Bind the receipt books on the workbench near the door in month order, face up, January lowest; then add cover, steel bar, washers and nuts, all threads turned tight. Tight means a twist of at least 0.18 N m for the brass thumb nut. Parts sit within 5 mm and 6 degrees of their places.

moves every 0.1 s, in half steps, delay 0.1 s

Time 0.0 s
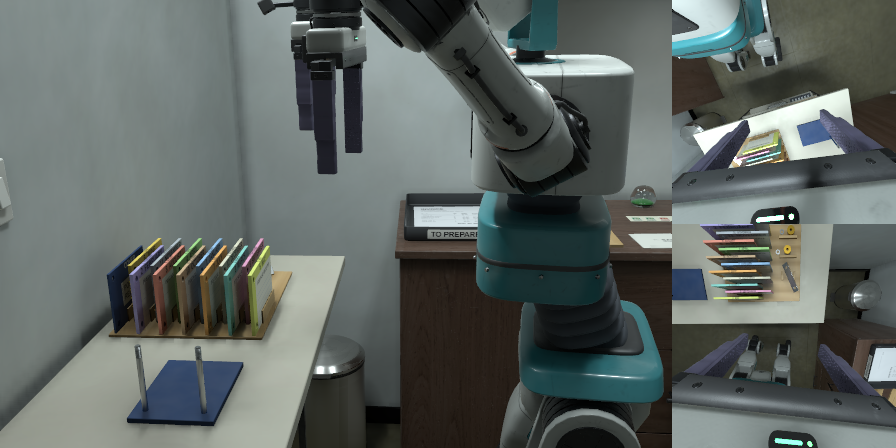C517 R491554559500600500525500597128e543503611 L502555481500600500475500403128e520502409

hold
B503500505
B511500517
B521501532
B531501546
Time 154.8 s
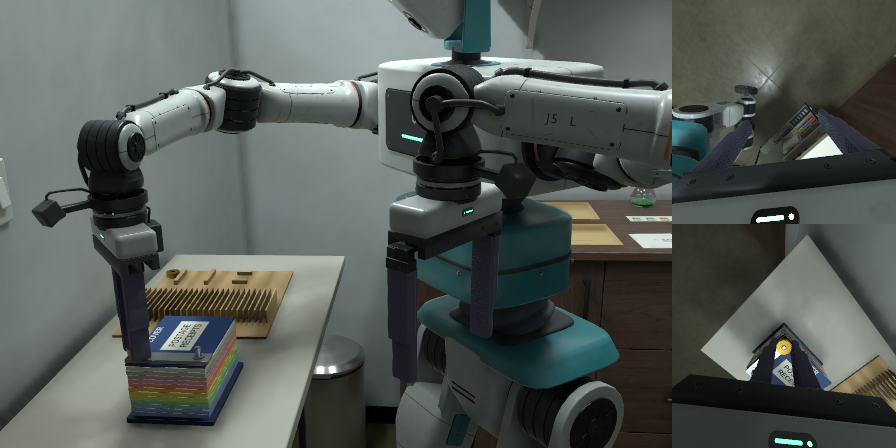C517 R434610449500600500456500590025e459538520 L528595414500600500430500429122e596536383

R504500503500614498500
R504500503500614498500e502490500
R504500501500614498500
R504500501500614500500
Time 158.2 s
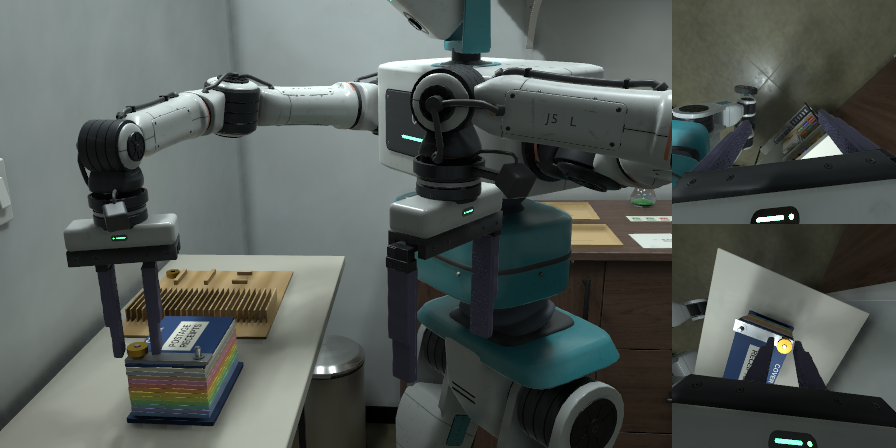C517 R435610449501600500403501477035e458540520 L528595414500600500430500429122e596536383

R500500500500388502500
R500500500500388500500e500502498
R500500500500390500500
R500500500500390500500
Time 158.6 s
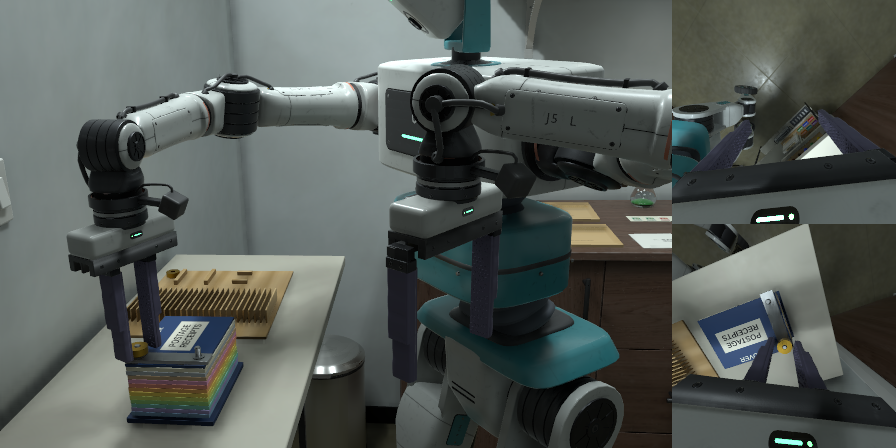C517 R434609449500600500454501411035e458541520 L528595414500600500430500429122e596536383

R500502500500392500483e500502500
R500500500500428500500
R500498500500472500500
hold
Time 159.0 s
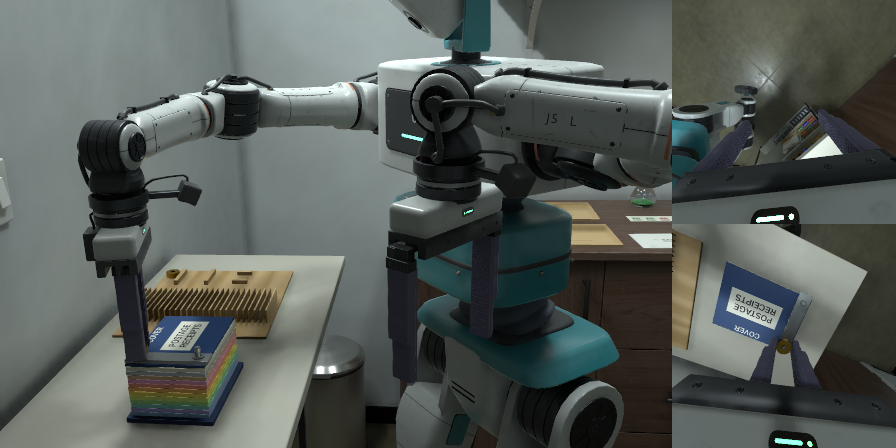C517 R435610449500600500516500401025e458541520 L528595414500600500430500429122e596536383

R500500500500502500500
R500500500500538500492
R500500500500584500500
R500500500500606500500e502490502
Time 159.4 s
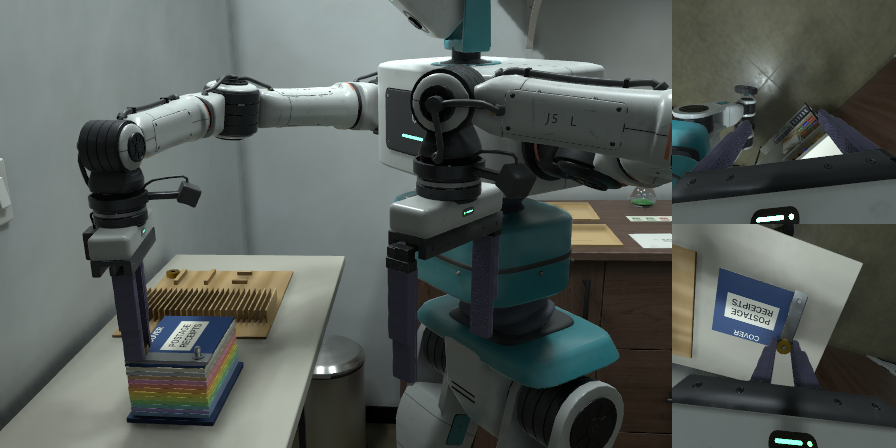C517 R435610449500600500496500400025e458541520 L528595414500600500430500429122e596536383

R500500500500610500500
R500500500500612500500
R502500502500612500500
R502500502500612500500e498494500
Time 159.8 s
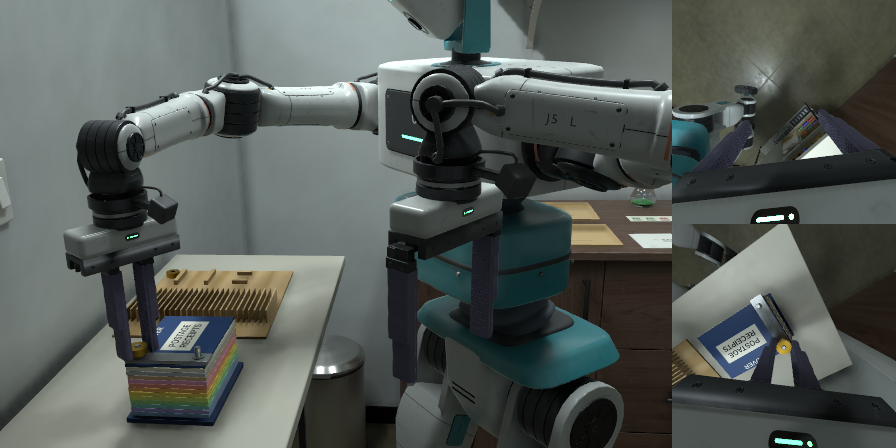C517 R434610449500600500422500437025e459540520 L528595414500600500430500429122e596536383

R502500502500612500500
R502500502500612500500
R502500502502610500500e503496496
R502500502502610500500
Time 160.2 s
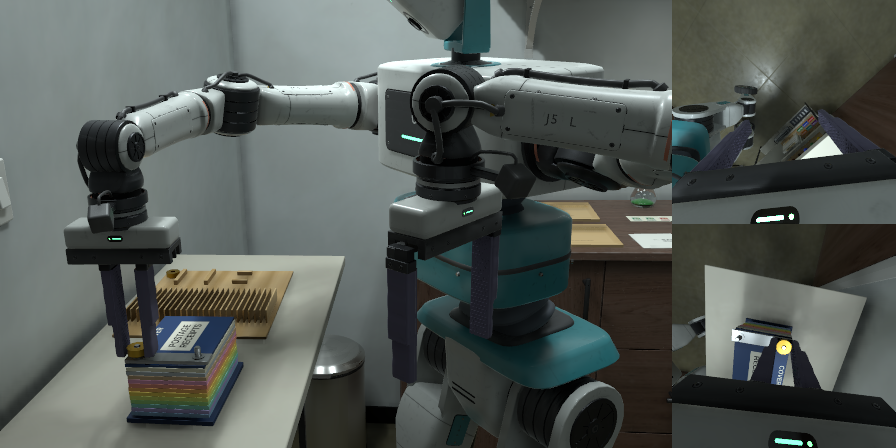C517 R434610449500600500401500517025e458540521 L528595414500600500430500429122e596536383

R504500503500612500500
R504500503500600500500e500490500
R504500503500584498500
R504500501500578498500
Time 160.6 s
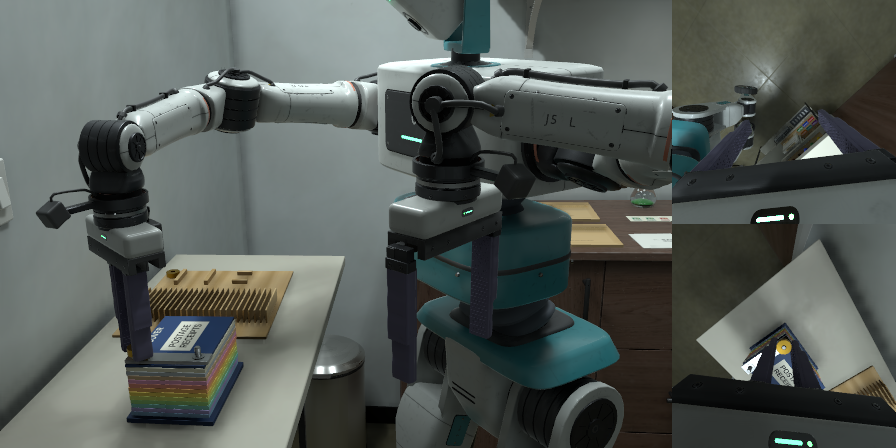C517 R434610449500600500442500582025e458538521 L528595414500600500430500429122e596536383

R504500501500578498500
R504500501500576498500
R504500501500576498500e502492498
R502500500500578500500
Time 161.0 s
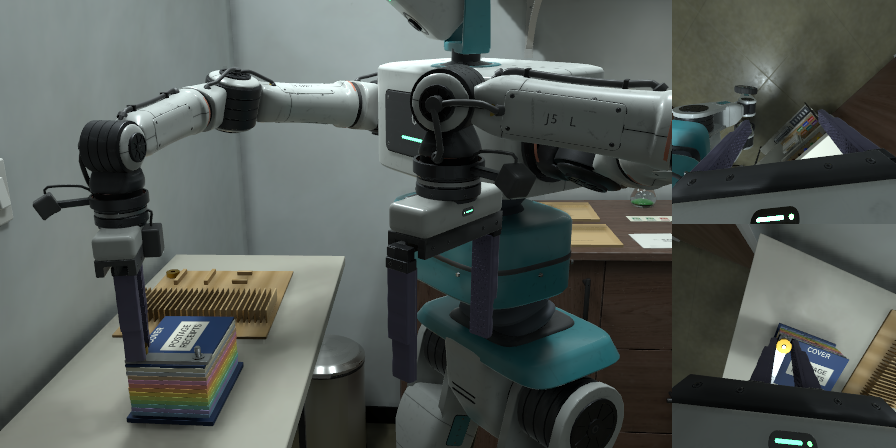C517 R435610449500600500496500600026e459538520 L528595414500600500430500429122e596536383

R498500500500578500500
R498500502500578500500
R500500502500580500500
R500500502500580500500e502490500
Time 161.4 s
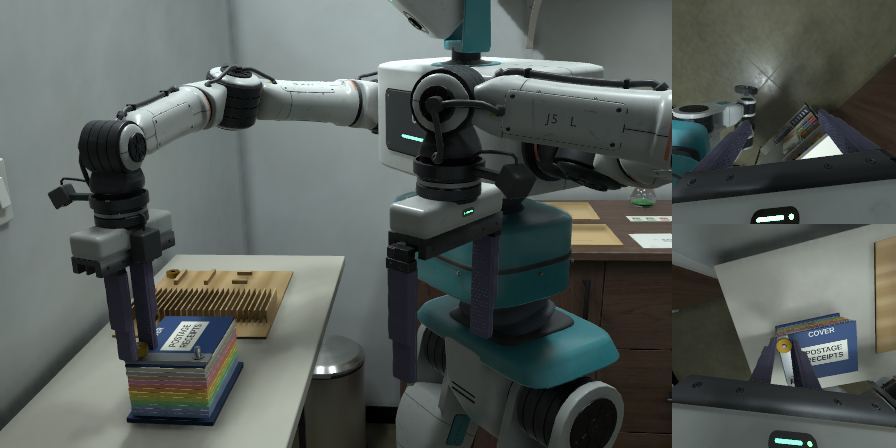C517 R435610449500600500552500586026e459537520 L528595414500600500430500429122e596536383

R500500502500576500500
R502500502500550500500
R502500502500522500500
hold
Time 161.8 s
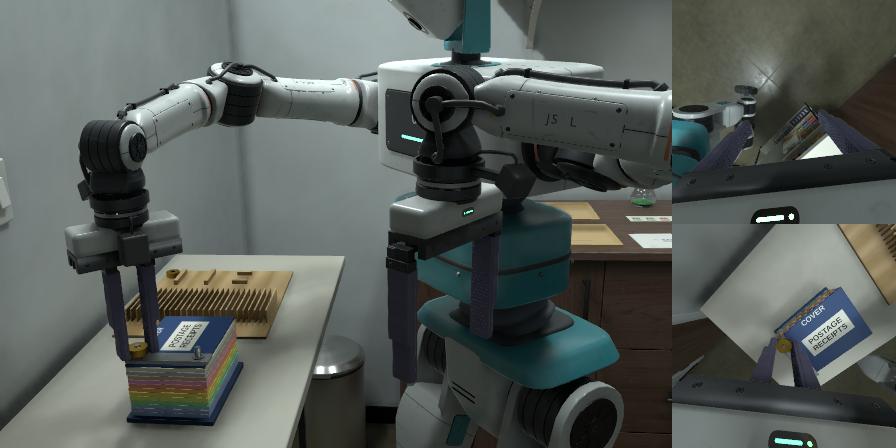C517 R434610449500600499582501557026e459536520 L528595414500600500430500429122e596536383

hold
R500500500500500500500
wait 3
R500500500500500500512
hold
hold
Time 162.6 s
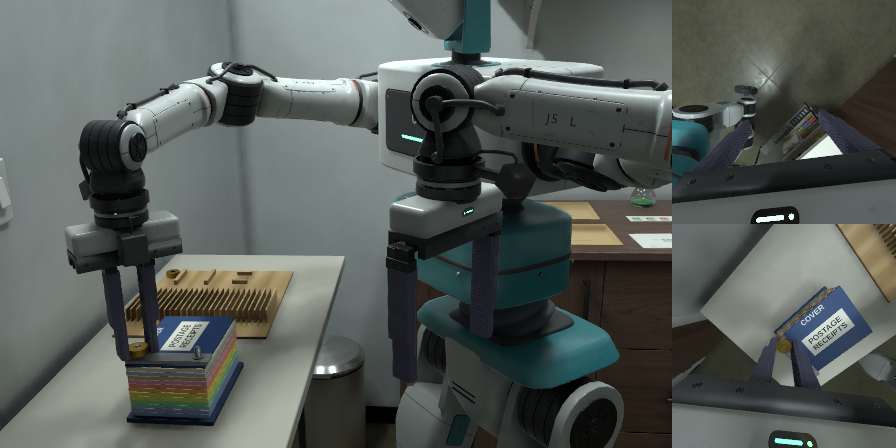C517 R434610449500600499584501555026e459536520 L528595414500600500430500429122e596536383

hold
R500494502
R501472506502502500500
R499454520502500500500
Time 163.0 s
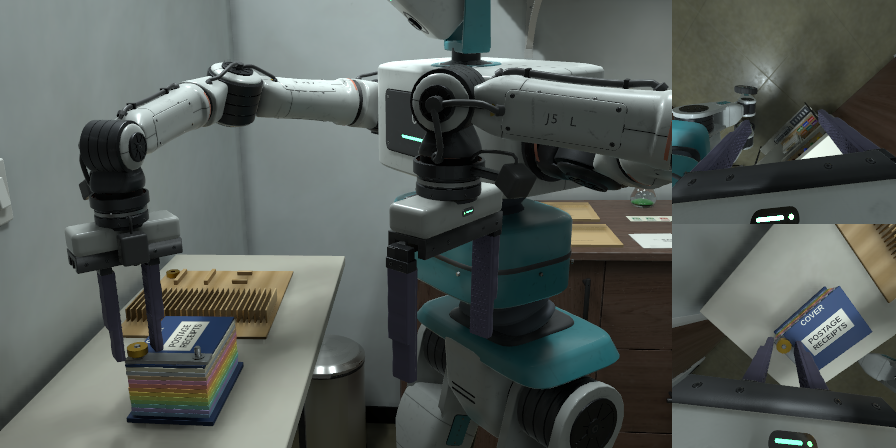C517 R434609449500600499584501555038e459535520 L528595414500600500430500429122e596536383

R492456557500488498500
R483466595500480498503
R480474616500474500500e459466620
R481480625500472500500e469472625
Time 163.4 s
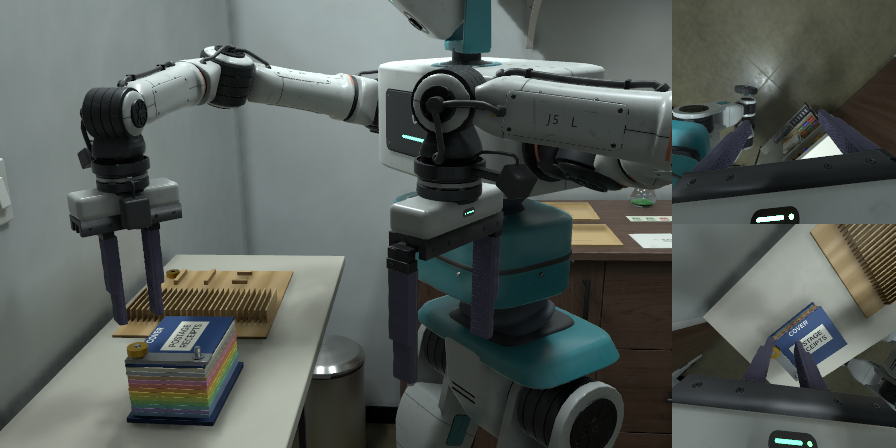C517 R432600461500600500579500561038e453529533 L528595414500600500430500429122e596536383

R481482627500470498500e479484622
R481484627502468498500e490494620
R479490626502466498500e496504615
R479498626502466498500e506508616
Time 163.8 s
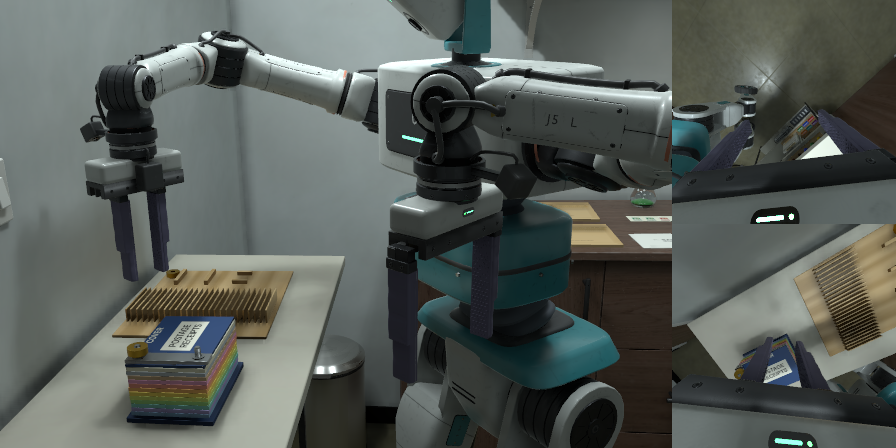C517 R428596489499600499563501577041e449525562 L528595414500600500430500429122e596536383

R481508627502466498500e513516611
R481516627502466498500e520522606
R479524624502466498500e528526603
R479532622502468500500e532530591
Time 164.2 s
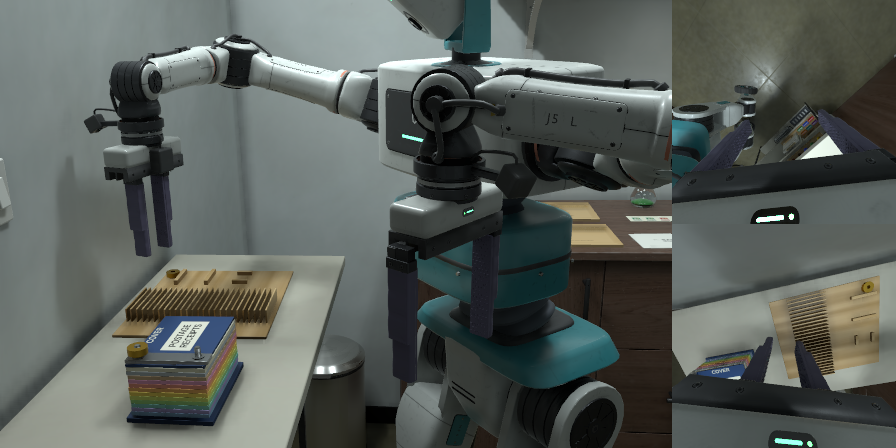C517 R424597517500600499541501591041e451528587 L528595414500600500430500429122e596536383

R482538619502470500500e537534586
R482544617502472500500e540536578
R482548617502474498500
R482548615502478498500
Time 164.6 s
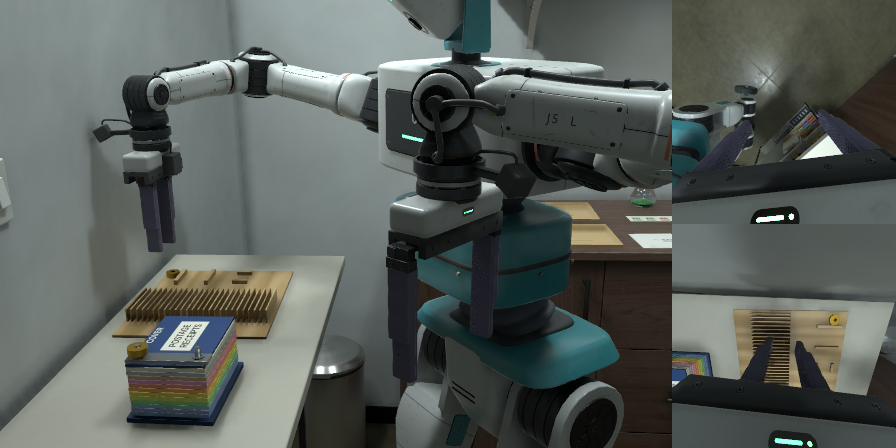C517 R420604540500600499521501598041e460536607 L528595414500600500430500429122e596536383

R481548612502488500500
R482546603
R489550569
R495548536
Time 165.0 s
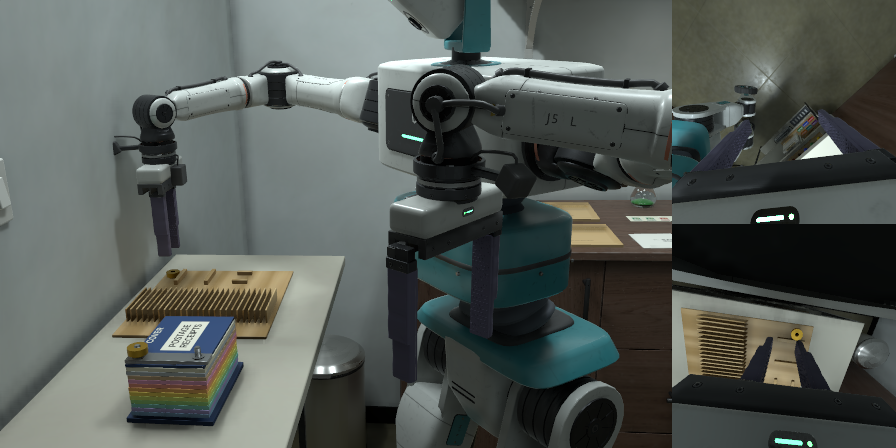C517 R415616568500600500508500600041e470543620 L528595414500600500430500429122e596536383

R498528514
hold
hold
hold
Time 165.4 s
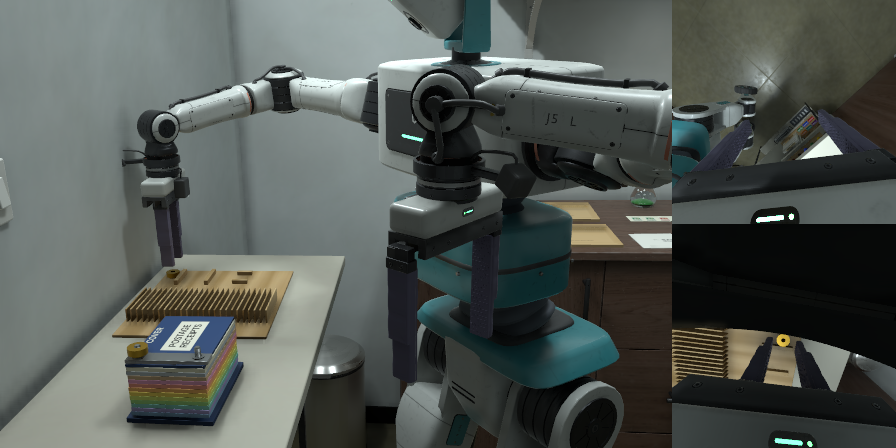C517 R415623573500600500508500600041e471545621 L528595414500600500430500429122e596536383

R498516498
R498534498
R500536500
R502528500500500500481
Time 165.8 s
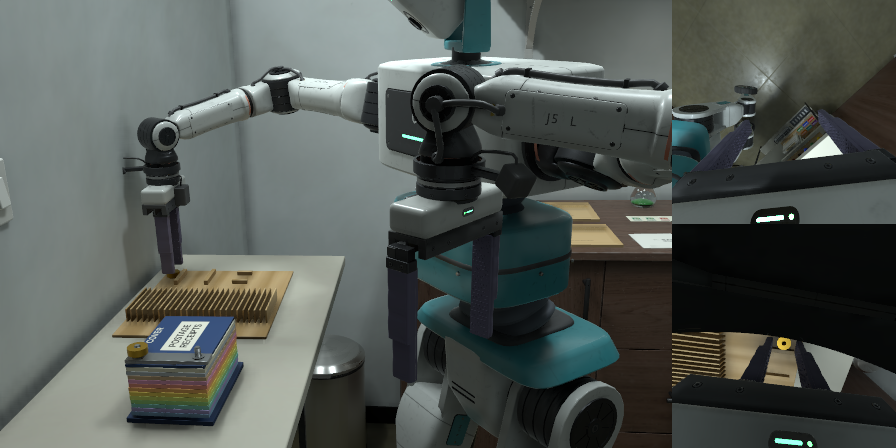C517 R414628573500600501508499600041e470545621 L528595414500600500430500429122e596536383

R500514500
R500504500
R500500500
hold
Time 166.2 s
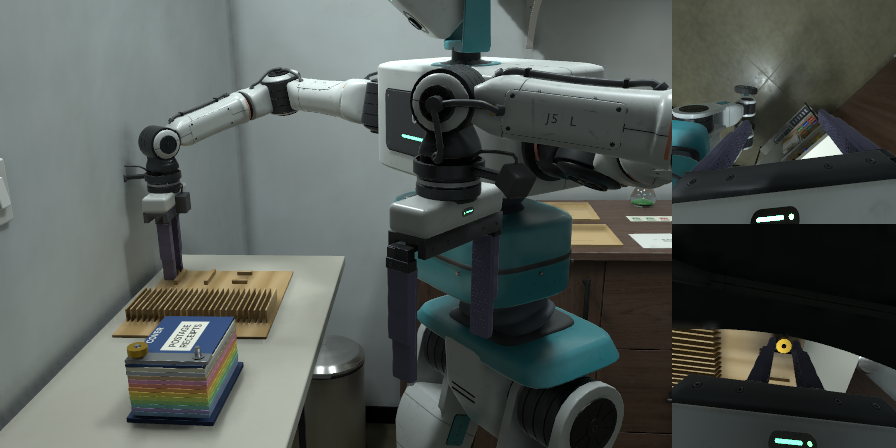C517 R415630573500600500508499600030e470546620 L528595414500600500430500429122e596536383

hold
R500498500
R500484500500500500495
R501470496500494500500
R504460484500474500500
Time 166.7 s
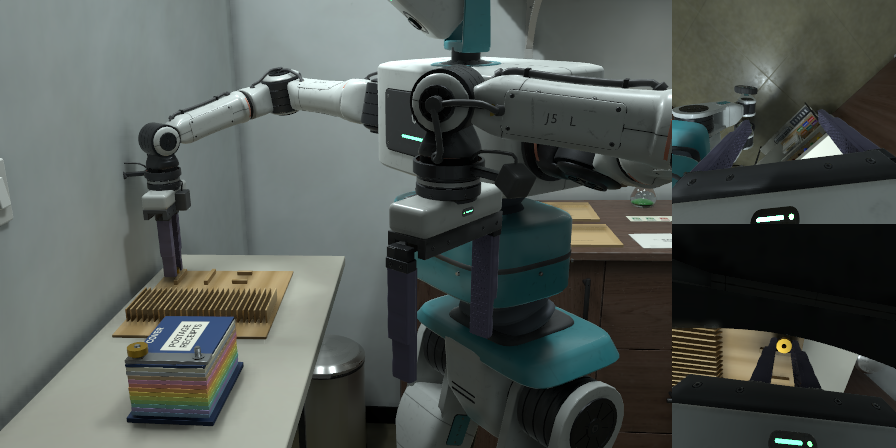C517 R414628573500600500508500600025e470546621 L528595414500600500430500429122e596536383

R508454471500450500500
R515454450500436500500e488482486
R521460434500432500500e479476477
R524462427500428498500
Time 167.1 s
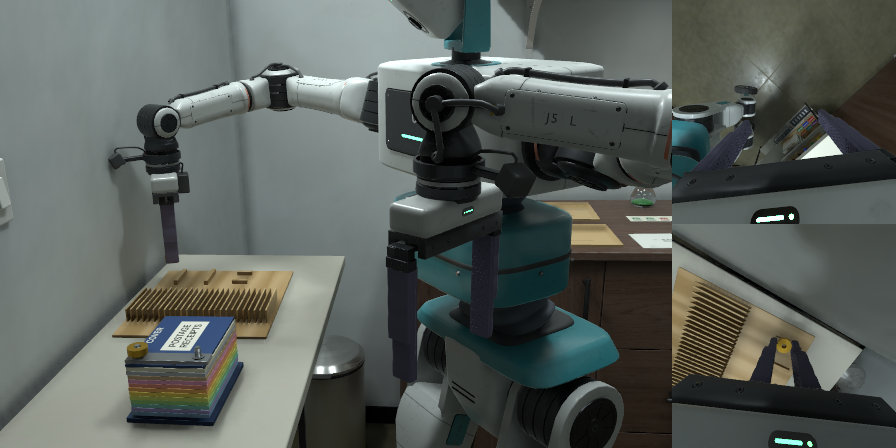C517 R417618564500600500468500595025e469544619 L528595414500600500430500429122e596536383

R524462427500426498500
R524462427500422500500
R524462425498418500500
R522460424498416500500
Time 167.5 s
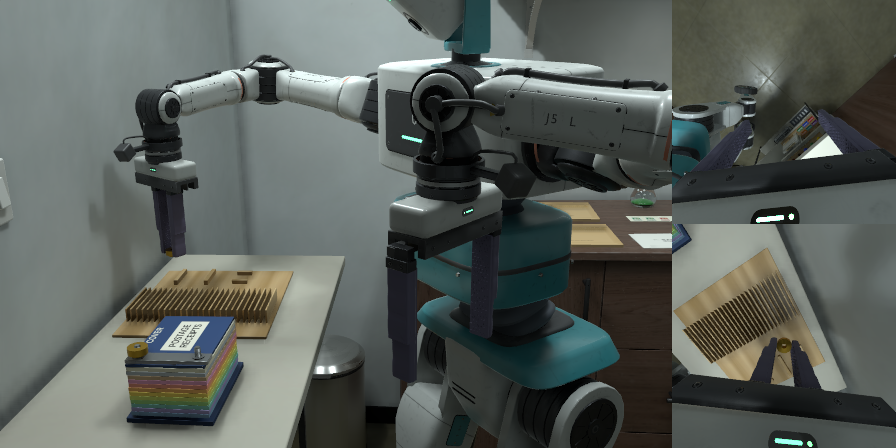C517 R423610548500600501420499561025e463539612 L528595414500600500430500429122e596536383

R524462427500414500500e472474454
R524464425500414500500e474470452
R522464424500412500500e475474448
R523468422500410500500e474478440
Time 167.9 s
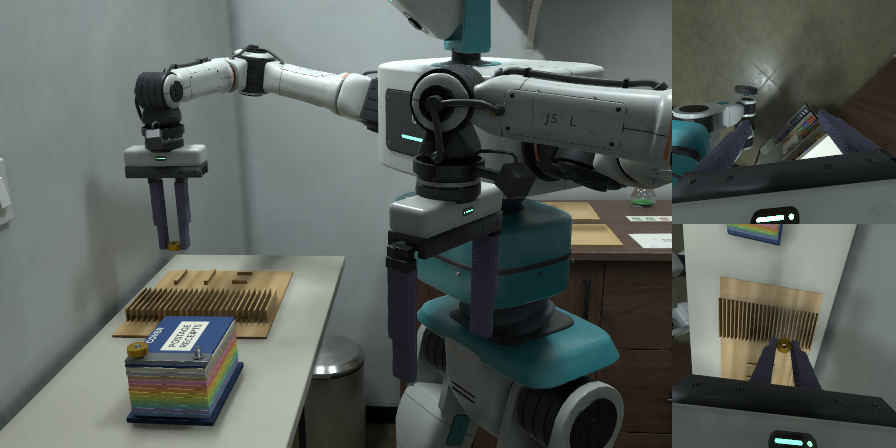C517 R428601531500600500400500498025e457534602 L528595414500600500430500429122e596536383

R525472423500410498500e476480438
R525476421498410498500e478484436
R525480419498408500500e481488435
R525486419498408500500e483492431
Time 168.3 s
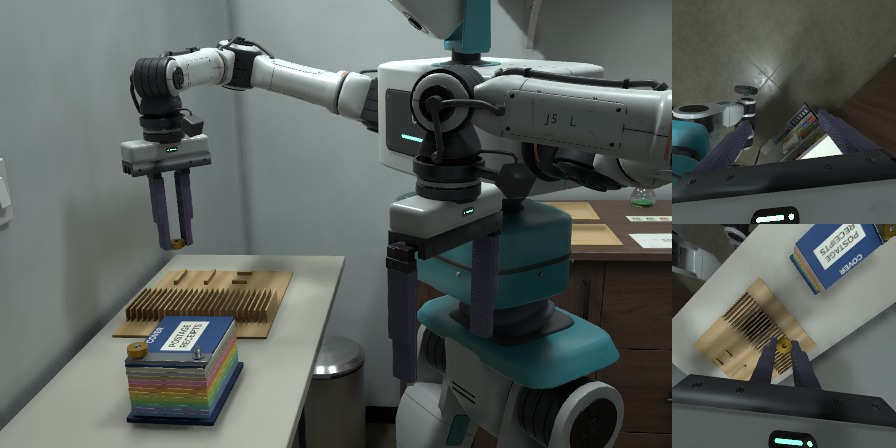C517 R433596516501600501419501441025e451529588 L528595414500600500430500429122e596536383

R527490419498410500500e485494429
R525494419498412500500e488500428
R526500417498414502500e492500424
R526504417498416502500e496502423
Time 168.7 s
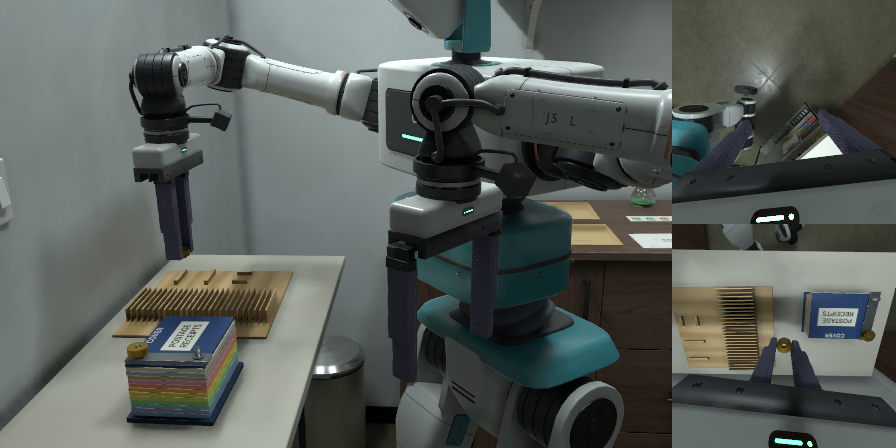C517 R439593495501600501485501401025e448528571 L528595414500600500430500429122e596536383

R525506419500418500500e499508421
R525510419500420500500e503510422
R525514419498422500500e508510426
R525514419498426500500
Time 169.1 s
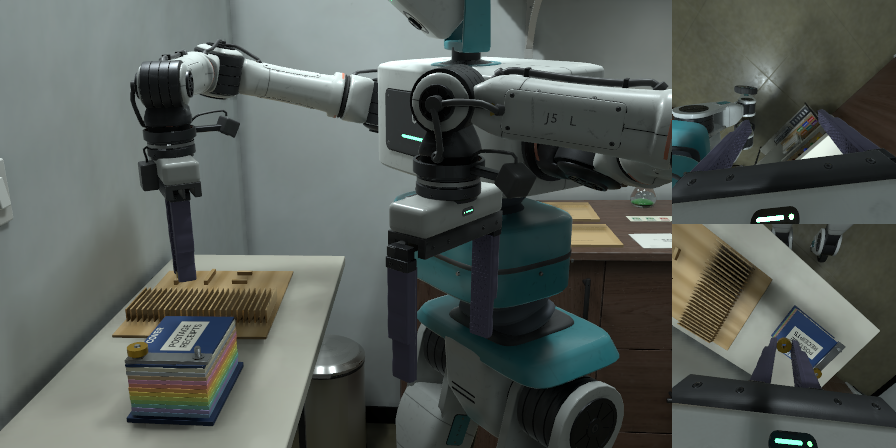C517 R445595477500600501546501411025e448529553 L528595414500600500430500429122e596536383

R526512417498430500500
R526512417498434502500
R525512421498442502500
R524514429498466500500e529510433
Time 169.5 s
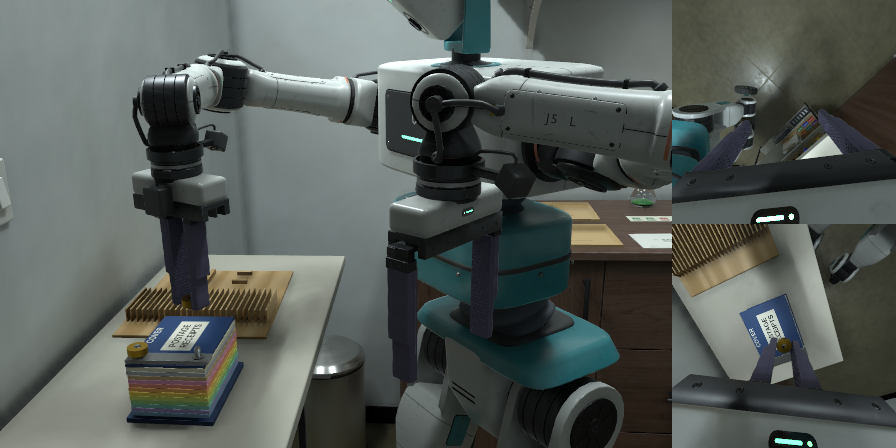C517 R451598458500600501585500447025e452533535 L528595414500600500430500429122e596536383

R520520442e528508443
R511526463
R504530484
R501520496
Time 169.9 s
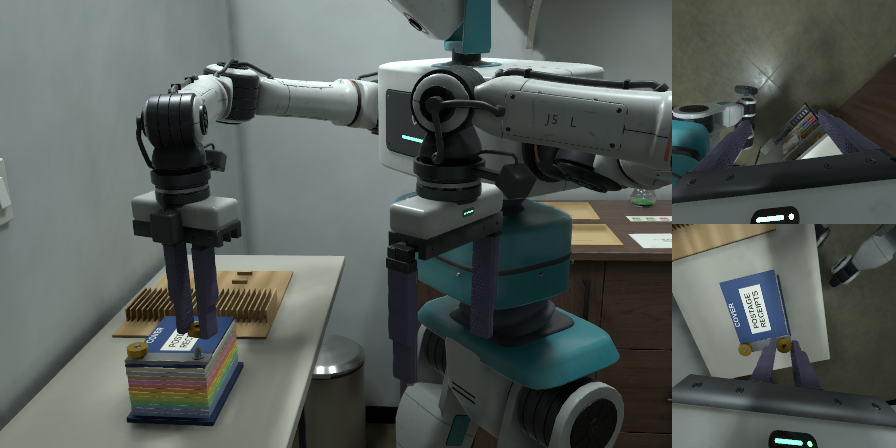C517 R455602448501600501589500455025e458535522 L528595414500600500430500429122e596536383

hold
hold
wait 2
R498500500
R494502499
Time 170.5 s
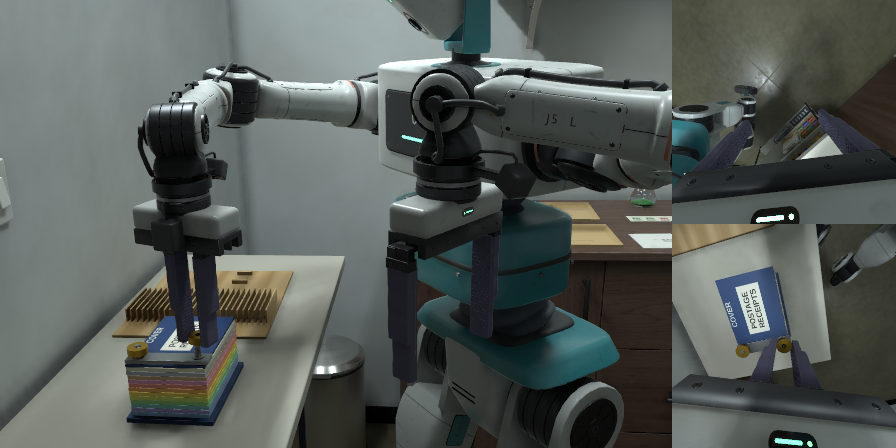C517 R455605447500600500589500455025e458537522 L528595414500600500430500429122e596536383

hold
R498502500500498502500
R500504498
R500506500
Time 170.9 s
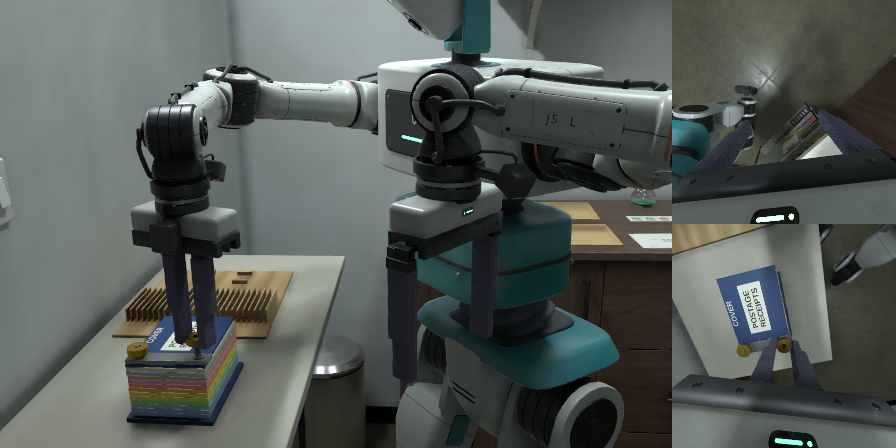C517 R454606447500600500590500456025e458537522 L528595414500600500430500429122e596536383

R500508500
R498508500
R500508500
R500508500
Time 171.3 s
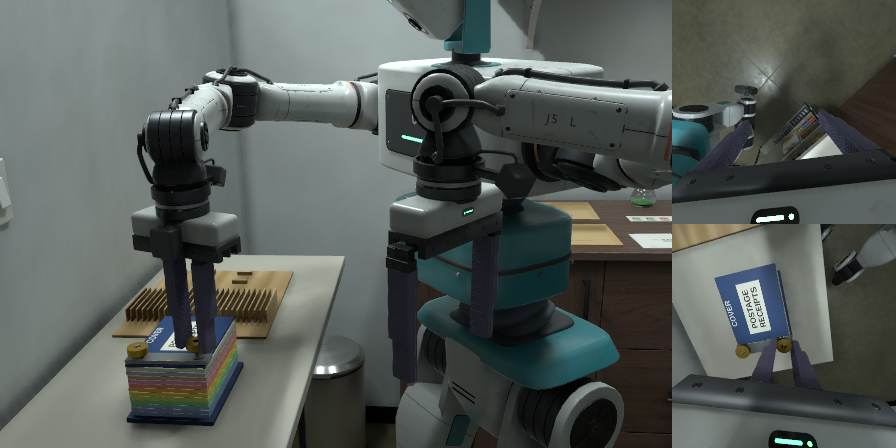C517 R454607447500600500590500456025e458538522 L528595414500600500430500429122e596536383

R500510500
R500510500
hold
hold
R498506502502550500500
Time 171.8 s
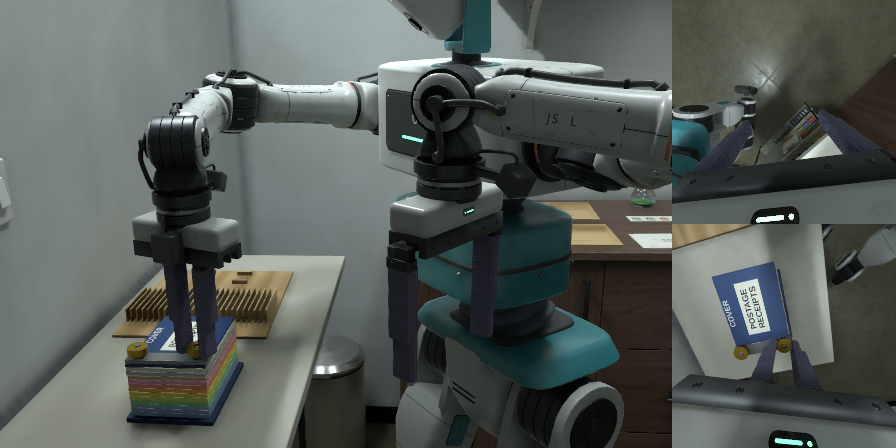C517 R454609447500600500590500456025e458539522 L528595414500600500430500429122e596536383

R498506502502600500500e502496498
R497506504500616500500
R497506504500618500500e500492500
R497506504502618500500
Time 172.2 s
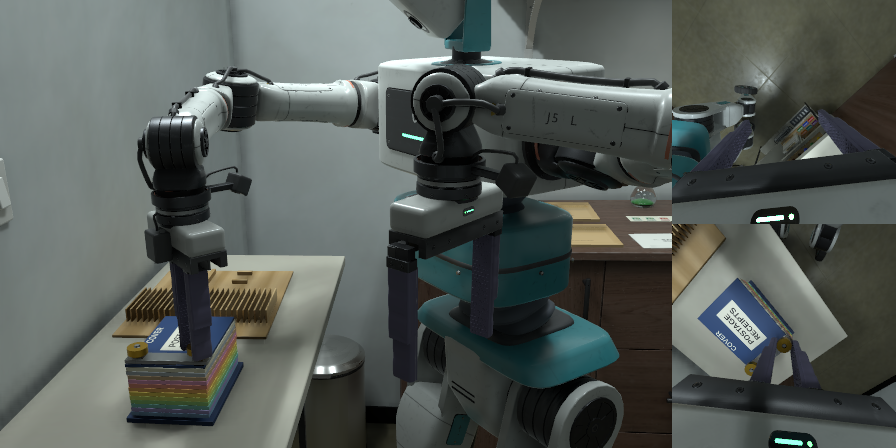C517 R454609447500600500549500413025e458538522 L528595414500600500430500429122e596536383

R497506504502616500500e502494498
R499506504502616500500
R499506504502618500500e502492498
R499506504502618500500
